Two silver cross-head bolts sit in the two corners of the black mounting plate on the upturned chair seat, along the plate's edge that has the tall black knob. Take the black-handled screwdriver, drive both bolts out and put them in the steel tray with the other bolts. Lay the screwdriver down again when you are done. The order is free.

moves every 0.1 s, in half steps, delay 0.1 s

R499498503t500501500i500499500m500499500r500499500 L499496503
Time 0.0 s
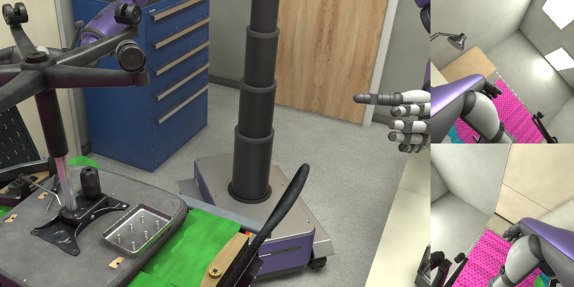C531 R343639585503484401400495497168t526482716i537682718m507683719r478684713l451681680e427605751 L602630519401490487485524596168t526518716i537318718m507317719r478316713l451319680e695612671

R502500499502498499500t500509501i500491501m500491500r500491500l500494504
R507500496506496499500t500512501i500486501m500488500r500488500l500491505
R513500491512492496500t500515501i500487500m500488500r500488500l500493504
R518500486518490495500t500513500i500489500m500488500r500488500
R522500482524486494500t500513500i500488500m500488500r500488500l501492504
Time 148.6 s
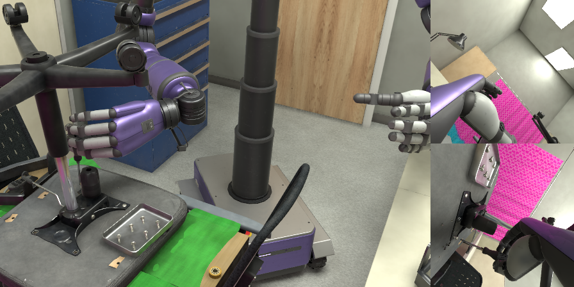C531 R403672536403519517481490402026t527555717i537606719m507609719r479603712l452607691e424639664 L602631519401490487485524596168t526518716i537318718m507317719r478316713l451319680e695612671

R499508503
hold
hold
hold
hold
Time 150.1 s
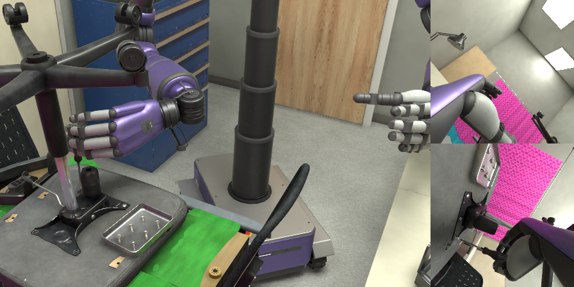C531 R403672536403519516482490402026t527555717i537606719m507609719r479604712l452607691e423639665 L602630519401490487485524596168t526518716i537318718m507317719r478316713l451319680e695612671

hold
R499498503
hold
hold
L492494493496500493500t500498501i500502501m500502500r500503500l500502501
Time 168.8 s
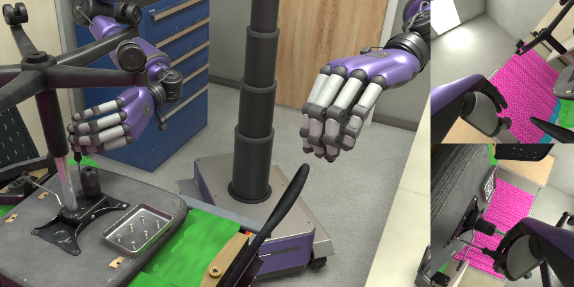C531 R404672537406520474525491404026t526555717i536606719m507609719r478604712l452607691e386621678 L553620451466583456573553544030t526446718i537390719m507390719r478389713l452385691e657552602

R498502505
hold
hold
R499502503
R499504503
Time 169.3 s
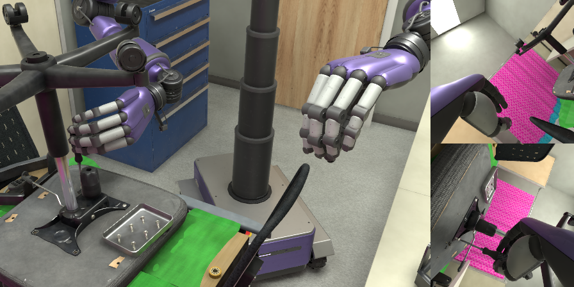C531 R404673537406521472526490404026t526555717i536606719m507609719r478604712l452607691e385620678 L553620451466583456573553544030t526446718i537390719m507390719r478389713l452385691e656552602

R499504503
hold
R499502503500500500500
hold
hold
R499498503
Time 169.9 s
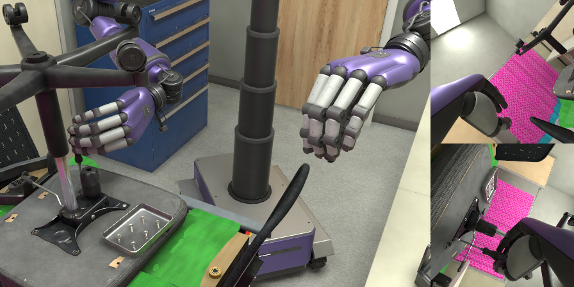C531 R404673537406520472526490404026t526555717i536606719m507609719r478604712l452607691e386620678 L553620451466583456573553544030t526446718i537390719m507390719r478389713l452385691e656552602

R499496503
R499496503
R500496504
hold
hold
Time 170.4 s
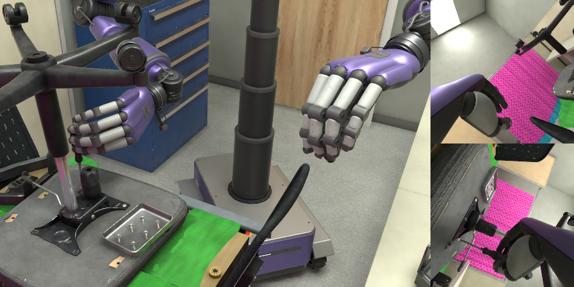C531 R404673537406521472526490404026t526555717i536606719m507609719r478604712l452607691e385620678 L553620451466583456573553544030t526446718i537390719m507390719r478389713l452385691e656552602

hold
R498502501
R501506502
hold
hold
hold
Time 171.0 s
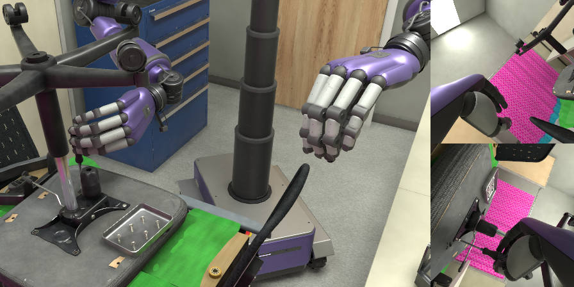C531 R404674537406520472526490404026t526555717i537606719m507609719r478604712l452607691e386620678 L553620451466583456573553544030t526446718i537390719m507390719r478389713l452385691e656552602

R495502507500484500500e469478487
R493504513500468500500e427444495
R490504516499462498500e412426496
R489502517499462498500
R489502513500462500500
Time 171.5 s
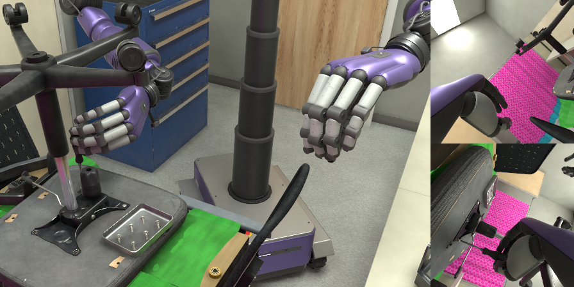C531 R404674538414521453546490412026t526555717i536606719m507609719r478604712l452607691e367604680 L553620451466583456573553544030t526446718i537390719m507390719r478389713l452385691e656552602

R489504513500462500500
R486502512500462500500
R486502512500464500500
R485504510501464502500
R487504509501464502500e457426439
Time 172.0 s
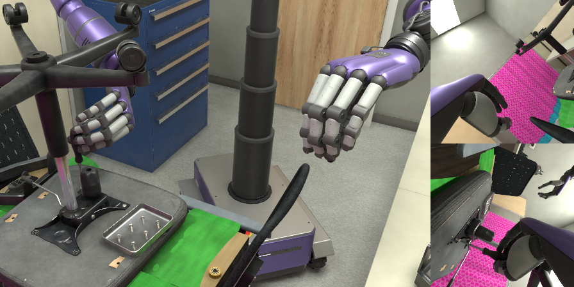C531 R403674539437521425575489435026t525555717i536606719m507609719r478604712l452607691e348577673 L553620451466583456573553544030t526446718i537390719m507390719r478389713l452385691e656552602

R484504508501464502500e463428433
R483504506501466502500e473436435
R481504507500466500500e480444436
R482502505500466500500
R481504503501466502500
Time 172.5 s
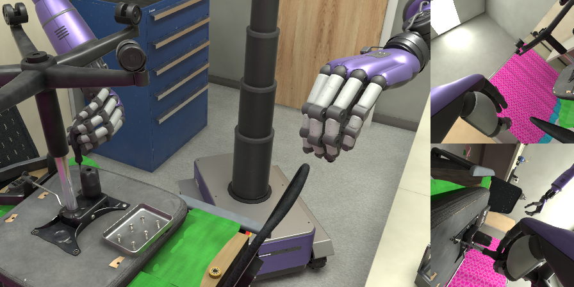C531 R402674540468520407593489466026t525555717i536606719m507609719r478604712l452607691e339555655 L553620451466583456573553544030t526446718i537390719m507390719r478389713l452385691e657552602

R482504500499468503500
R483502502501468502500
R484502499501466502500
R483502498501466502500
R483502498499466503500
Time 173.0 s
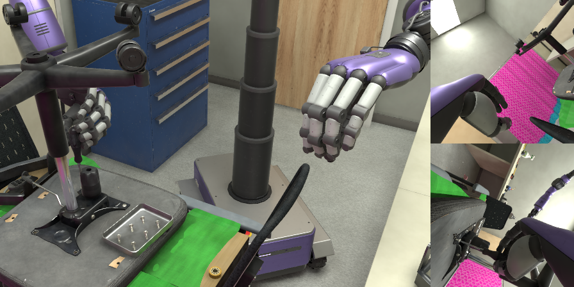C531 R401674539502520402599489500026t525555717i536606719m507609719r478604712l452607691e338546642 L553620451466583456573553544030t526446718i537390719m507390719r478389713l452385691e657552602

R486502498499466503500
R486502498501468502500
R490504498501480502500
hold
hold
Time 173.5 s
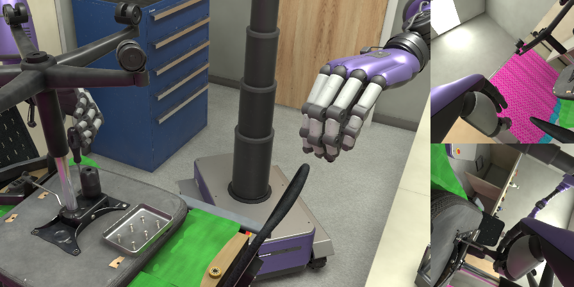C531 R399674539529520406595490528026t526555717i536606719m507609719r478604712l452607691e339547638 L553620451466583456573553544030t526446718i537390719m507390719r478389713l452385691e657552602

hold
hold
R497492504
R499482503500504500500
R507482501500516500500
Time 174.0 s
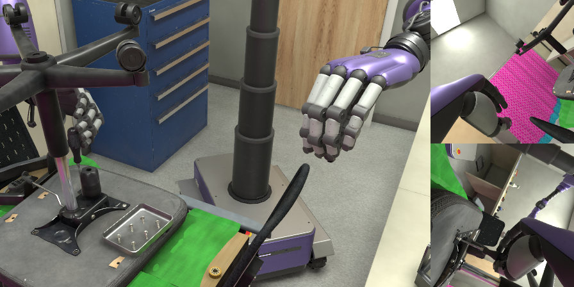C531 R399673539527520406596490525026t526555717i536606719m507609719r478604712l452607691e339544637 L553620451466583456573552544030t526446718i537390719m507390719r478389713l452385691e657552602

R514490502500530500500
R515496508500536500500
R514496509500538500500
R513498507500536500500
R516496505499534498500
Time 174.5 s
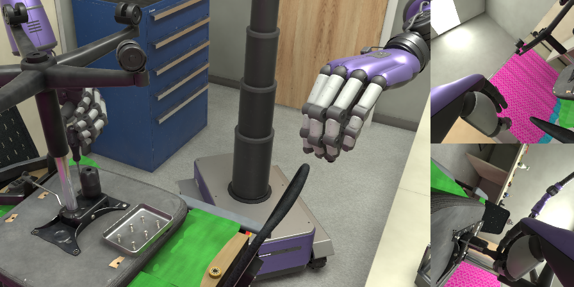C531 R400672538497521402599491495026t526555717i536606719m507609719r478604712l452607691e338543640 L553620451466583456573553544030t526446718i537390719m507390719r478389713l452385691e656552602

R516496505499534498500e502546551
R513496504499536498500
R513496503499534498500
R513496500499534498500
R514496497499534498500
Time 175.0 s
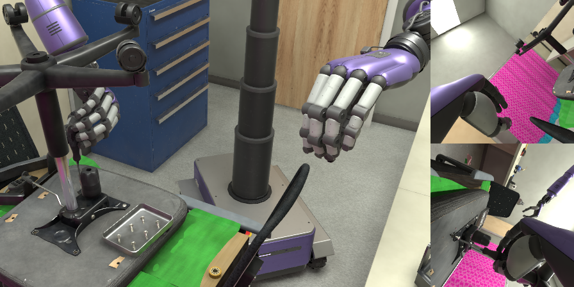C531 R401672539463521409592491461026t526555717i537606719m507609719r478604712l452607691e339557656 L553620451466583456573552544030t526446718i537390719m507390719r478389713l452385691e656552602

R515496499499534498500
R514496497498534496500
R513496495498534496500
R512496494499534498500
R512496494501534497500e562600520
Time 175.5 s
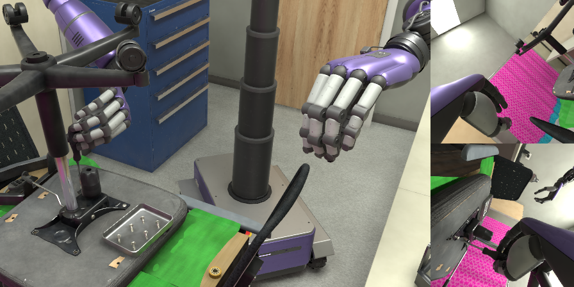C531 R402672538434520428572491431026t526555717i537606719m507609719r478604712l452607691e351582673 L553620451466583456573553544030t526446718i537390719m507390719r478389713l452385691e656552602

R511496494499534498500
R510496493499534498500
R509498491499534498500
R508496489499534498500
R509498491499536498500
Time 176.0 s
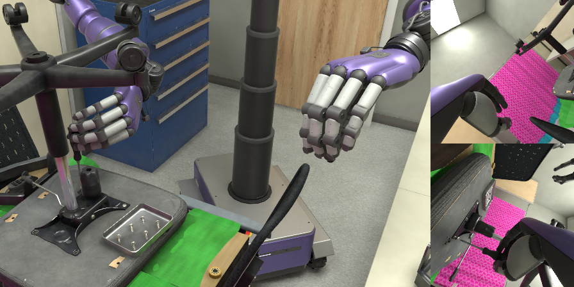C531 R403672538413520455544491411026t526555717i537606719m507609719r478604712l452607691e371608677 L553620451466583456573553544030t526446718i537390719m507390719r478389713l452385691e656552602

R507498492499532498500
R506502495499520498500
R503504501
R500504504
hold
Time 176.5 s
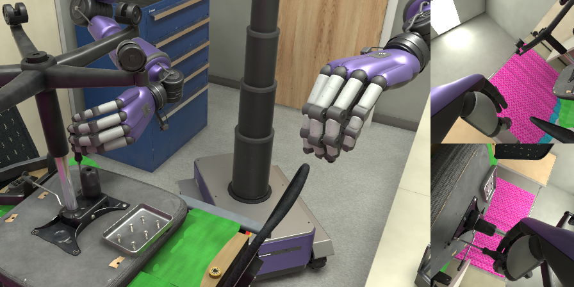C531 R404673537406521474525490404026t526555717i537606719m507609719r478604712l452607691e384619676 L553620451466583456573553544030t526446718i537390719m507390719r478389713l452385691e656552602

hold
hold
R499502503
R499506503
Re510512477
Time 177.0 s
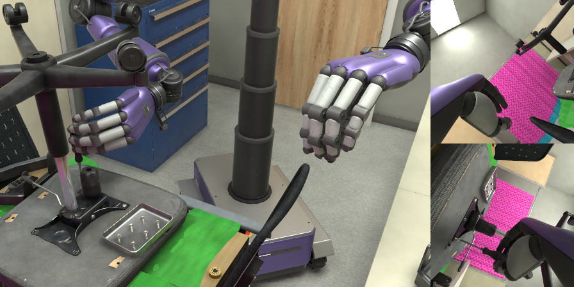C531 R403673537406521472526490404026t526555717i537606719m507609719r478604712l452607691e384619676 L553620451466583456573553544030t526446718i537390719m507390719r478389713l452385691e656552602

hold
hold
hold
R497502508500484500500
R493504513500468500500
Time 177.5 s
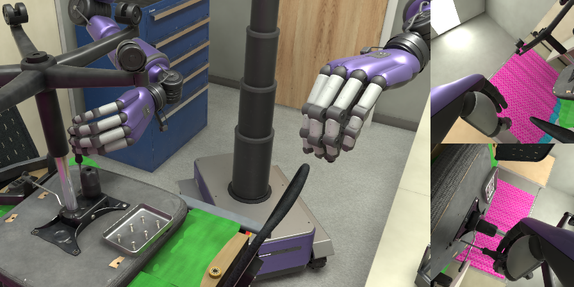C531 R404674537407521471527490404026t526555717i537606719m507609719r478604712l452607691e381617676 L553620451466583456573553544030t526446718i537390719m507390719r478389713l452385691e656552602

R490504516500460500500
R489502514500460500500
R489502514500462500500
R489502513500464500500e432418468
R488502511500464500500e438418458
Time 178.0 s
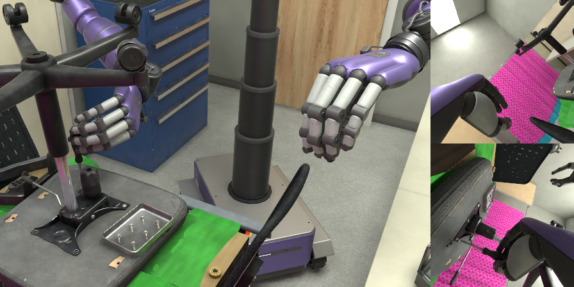C531 R403674538423521440559490420026t526555717i536606719m507609719r478604712l452607691e357591676 L553620451466583456573552544030t526446718i537390719m507390719r478389713l452385691e656552602

R485504510500464500500e445420454
R485504510500464500500
R487504509500464500500
R485504510501464502500
R484504508501464502500
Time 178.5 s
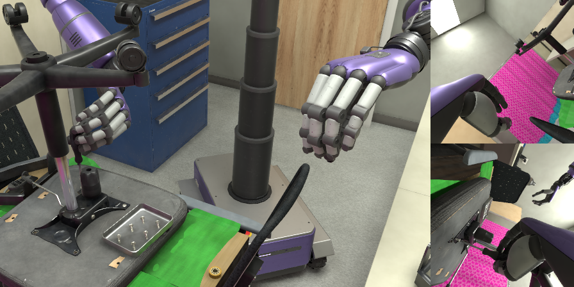C531 R403674539449521416584489446026t525555717i536606719m507609719r478604712l452607691e342566663 L553620451466583456573552544030t526446718i537390719m507390719r478389713l452385691e656552602

R483502506501466502500
R482504505501466502500
R484504504501466502500
R483504502501466502500
R482502500499468503500
